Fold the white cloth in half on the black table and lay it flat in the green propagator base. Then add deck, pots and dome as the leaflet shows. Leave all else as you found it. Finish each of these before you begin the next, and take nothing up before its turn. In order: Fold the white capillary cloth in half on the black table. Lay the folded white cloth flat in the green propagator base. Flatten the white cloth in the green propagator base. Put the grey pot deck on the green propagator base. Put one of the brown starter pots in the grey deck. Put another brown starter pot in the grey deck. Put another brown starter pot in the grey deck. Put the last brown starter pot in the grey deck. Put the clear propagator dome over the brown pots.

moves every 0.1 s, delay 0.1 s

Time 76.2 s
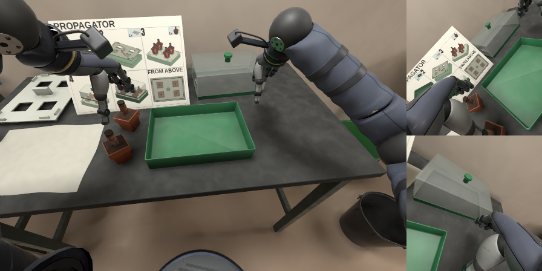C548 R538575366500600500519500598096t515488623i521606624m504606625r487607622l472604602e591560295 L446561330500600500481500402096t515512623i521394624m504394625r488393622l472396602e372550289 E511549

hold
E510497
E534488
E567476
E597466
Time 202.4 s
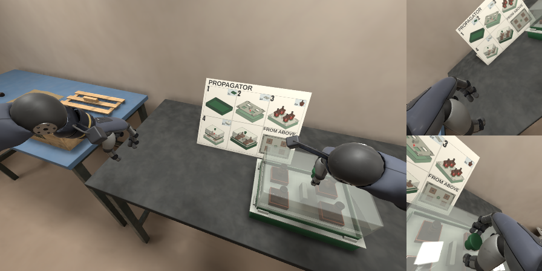C543 R578604320509599506562490577047t515515624i524578625m506577625r490541559l478541554e626568254 L439592332500600500456500410040t515480624i524426625m506426625r490459566l479461560e362551265 E511543

Rl500500503
R500498500r500500502l500500502
R500488500r500500502
R502476499t500496501i500503500m501504501r500500502e501487503
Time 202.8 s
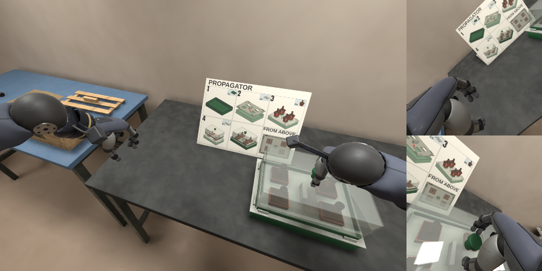C543 R578603320509599506562490577054t515512624i523581625m506581625r490540564l478540558e626568254 L439592332500600500456500410040t515480624i524426625m506426625r490459566l479461560e362551265 E511543

R513468497t500492501i500508500m501508501l500500501
R526465495t500493500
R534465493
R536468493l501499501
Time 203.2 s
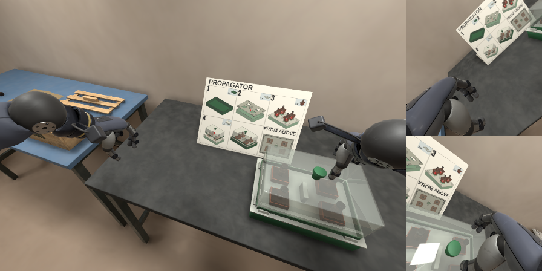C543 R586588318509599506562489577068t515505625i523589626m507588626r490540566l478540559e629561250 L439592332500600500456500410040t515480624i524426625m506426625r490459566l479461560e362551265 E511543

R530475494
R521483496
R510491498
R503497500
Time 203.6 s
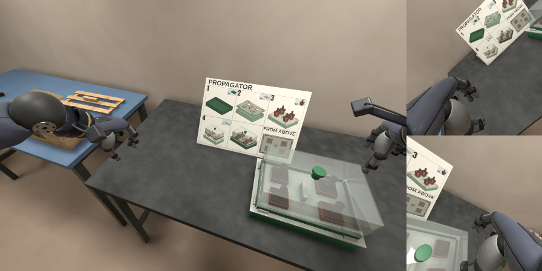C543 R597578316509599506562490577069t515505624i523589626m507589626r490540566l479539560e633556239 L439591332500600500456500410040t515480624i524426625m506426625r490459566l479461560e362551266 E511543

R501500500500500500500
hold
hold
hold
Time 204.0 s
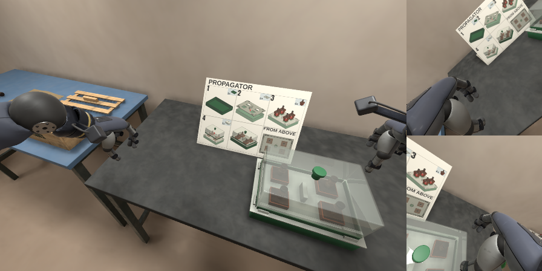C543 R598578316509599506562490578069t515505624i523589626m507589626r490540566l479539560e633555238 L439591332500600500456500410040t515480624i524426625m506426625r490459566l479461560e362551265 E511543

hold
hold
hold
hold
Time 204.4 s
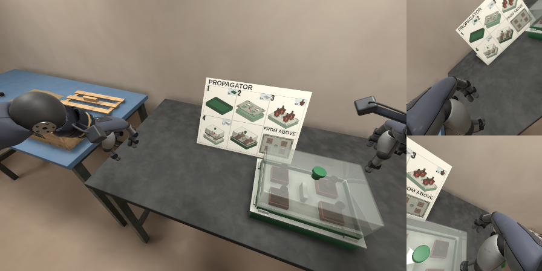C543 R598578316509599506562490578069t515505624i523589626m507589626r490540566l479539560e633555238 L439592332500600500456500410040t515480624i524426625m506426625r490459566l479461560e362551265 E511543

hold
hold
hold
hold
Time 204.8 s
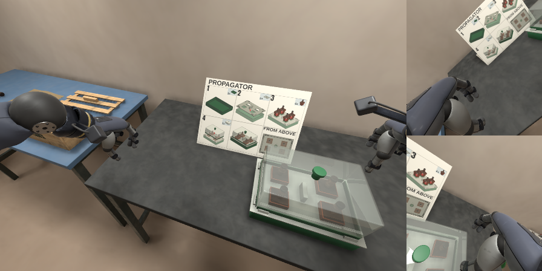C543 R598578316509599506562490578069t515505624i523589626m507589626r490540566l479539560e633555238 L439591332500600500456500410040t515480624i524426625m506426625r490459566l479461560e362551266 E511543

done
